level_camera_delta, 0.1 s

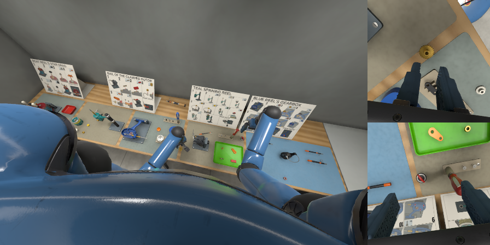R 434 732 331, 0 100 0, -98 0 21, 94. L -35 861 283, -1 100 0, -89 -1 -46, 27. Base. Camera 936, 0 88 48, 100 0 0

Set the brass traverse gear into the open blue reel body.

R500500500 L512511497500500499500 B500500500
